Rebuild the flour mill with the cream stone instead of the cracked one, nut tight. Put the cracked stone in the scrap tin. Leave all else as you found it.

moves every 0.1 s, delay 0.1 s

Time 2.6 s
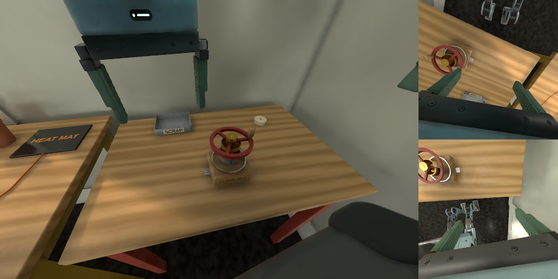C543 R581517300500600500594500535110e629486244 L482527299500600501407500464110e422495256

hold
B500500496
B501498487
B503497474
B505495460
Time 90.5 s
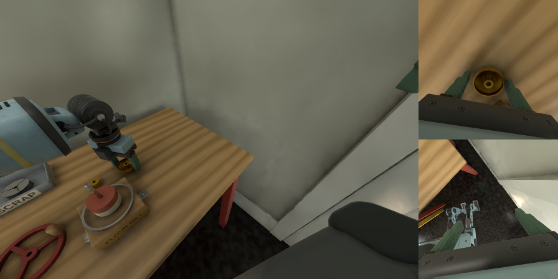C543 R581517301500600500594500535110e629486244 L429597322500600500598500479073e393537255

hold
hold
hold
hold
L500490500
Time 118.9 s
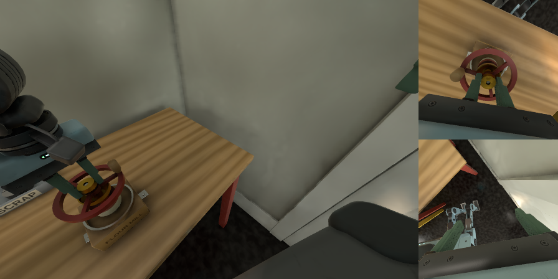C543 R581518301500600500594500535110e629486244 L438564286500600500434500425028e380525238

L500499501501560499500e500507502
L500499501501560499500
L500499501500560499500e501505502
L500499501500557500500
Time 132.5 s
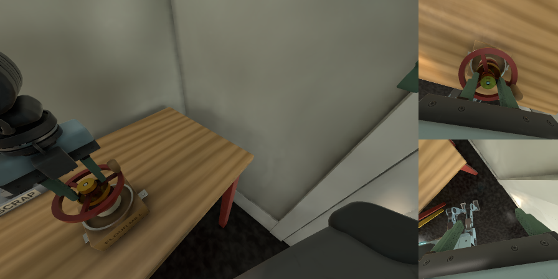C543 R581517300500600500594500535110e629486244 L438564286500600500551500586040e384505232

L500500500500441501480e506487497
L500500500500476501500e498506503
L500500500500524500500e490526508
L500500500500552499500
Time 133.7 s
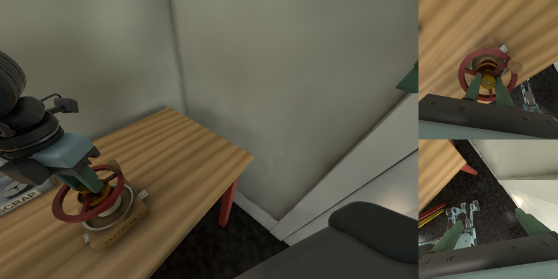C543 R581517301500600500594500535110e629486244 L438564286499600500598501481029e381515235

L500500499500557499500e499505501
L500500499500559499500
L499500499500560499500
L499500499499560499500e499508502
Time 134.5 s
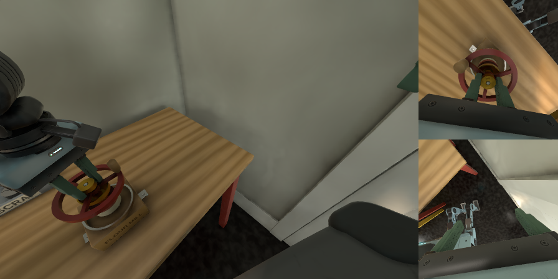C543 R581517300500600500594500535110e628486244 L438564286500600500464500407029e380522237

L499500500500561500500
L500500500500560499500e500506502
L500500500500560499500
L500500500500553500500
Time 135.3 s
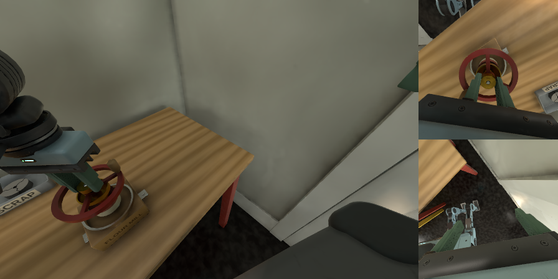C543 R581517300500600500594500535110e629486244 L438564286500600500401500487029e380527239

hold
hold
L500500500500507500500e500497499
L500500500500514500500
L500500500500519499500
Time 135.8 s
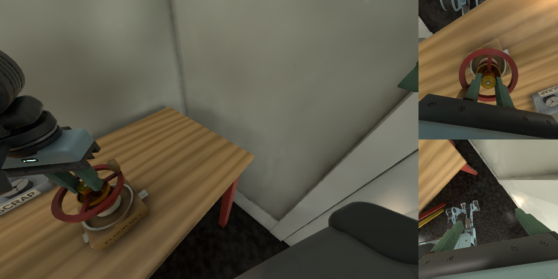C543 R581517300500600500594500535110e629486244 L438564286500600500401500489028e380526239

L500500500500521499500
L500500500500521500500
L500500500500520500500
L500500500500519500500
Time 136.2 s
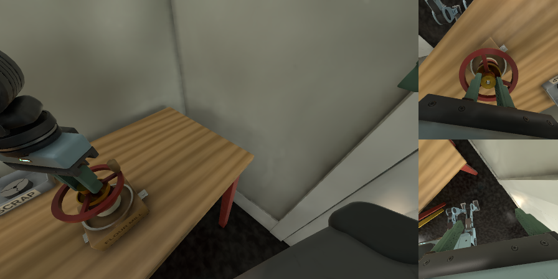C543 R581517300500600500594500535110e629486244 L438564286500600500401500516029e380527239

L500500500500519500500
L500500500500519500500e499501499
L500500500501518500500
L500500500500512500500
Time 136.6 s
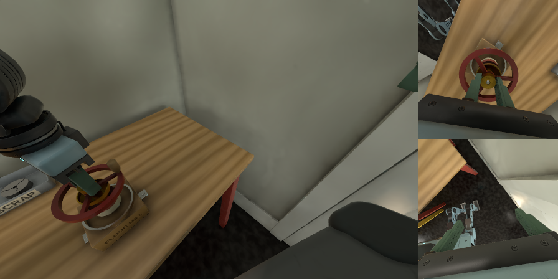C543 R581517300500600500594500535110e628486244 L438564286500600499409500542029e380529239

hold
hold
L501500500500502499515
hold
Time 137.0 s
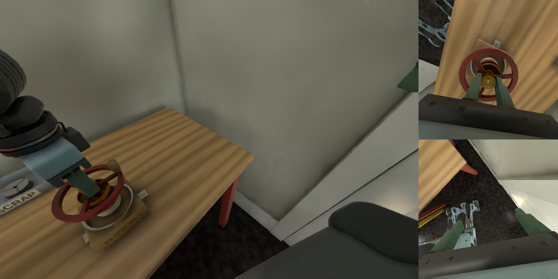C543 R581517300500600500594500535110e629486244 L438564286500600499414500550029e380529240

hold
hold
L499499500
L499491499
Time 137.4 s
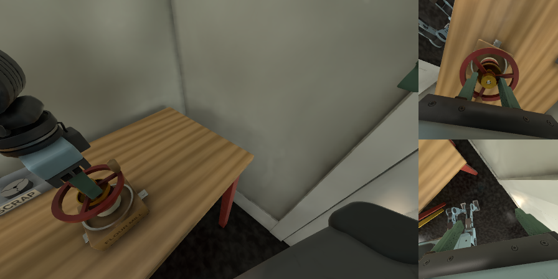C543 R581517300500600500594500535110e629486244 L438564286501600500414501552044e380529239

L500481499500499500500
L502469496500497501500e504475498
L503460492500494501526e504465493
L504458486500492500500e504469492
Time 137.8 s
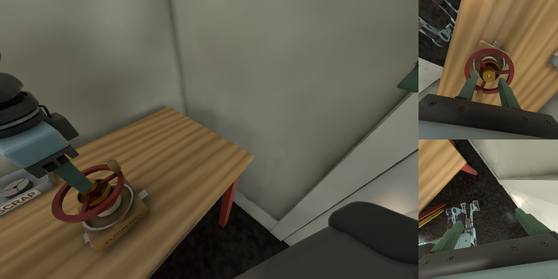C543 R581517301500600500594499535110e629486244 L439554284500600500413500549045e381524239

L505462480500492500500e502477491
L506470478500492500500e501480490
L507480478500493500500
L505488482499493500500
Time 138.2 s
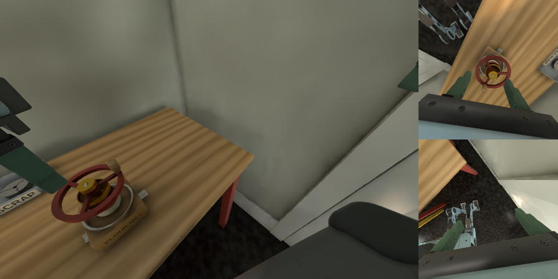C543 R581517300500600500594500535110e629486244 L441539276500600500408500538070e382512235

L503494487499493500500
L502498493
L501499498500498500500
L500500500
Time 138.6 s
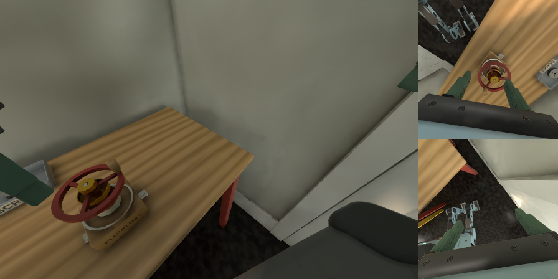C543 R581517300500600500594500535110e629486244 L442537271500600500405500531070e382509233

L500500500500500500500
hold
hold
hold
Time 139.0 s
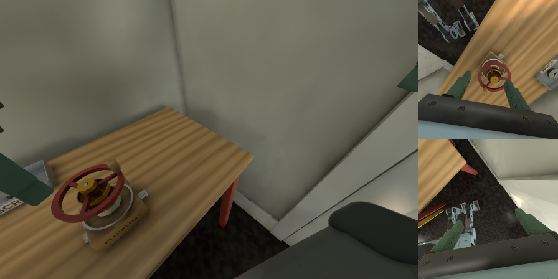C543 R581517300500600500594500535110e629486244 L442537271500600500405500531070e382509233

hold
hold
hold
hold
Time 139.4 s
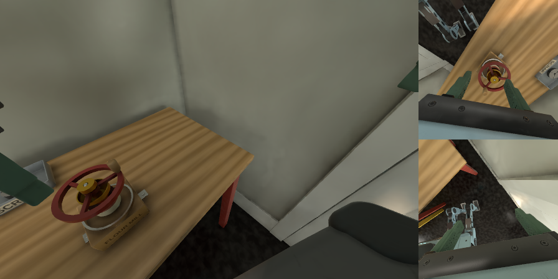C543 R581517300500600500594500535110e628486244 L442537271500600500405500531070e382509233

done
